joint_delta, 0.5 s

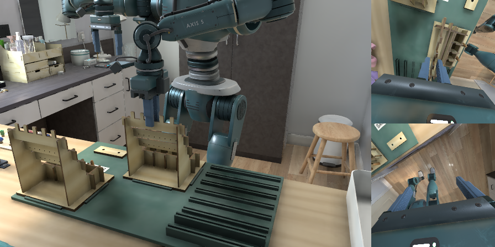R joints 87 59 -72 138 -79 102 -100, 298 -198 312, 0 0 -100, 0 -100 0, 110. L joints 96 40 -108 91 95 -76 -25, 502 205 198, 0 0 -100, -96 -26 0, 18. Torso joints 483. Base. Camera 1035 726 487, -73 -57 -38, -61 79 -1

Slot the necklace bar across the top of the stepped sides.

L523506516506516470499500 B500500500
